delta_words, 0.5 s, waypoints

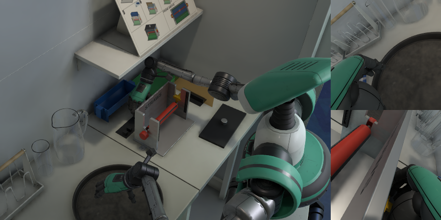R -19 1323 1356, 9 99 -11, -58 -4 -81, 33, tips 15 23 124, 21 72 125, 4 71 125, -12 67 122, -28 69 109. L -90 1240 864, 0 100 0, 94 0 -33, 96, tips 15 12 123, 21 -106 124, 4 -106 125, -13 -107 122, -28 -104 102. Base. Camera 1360, 4 69 72, 100 -6 0

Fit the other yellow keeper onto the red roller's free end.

R up 17 close 16t500504499i500496499m500498500r500498500l500498500 L right 0 B500500500
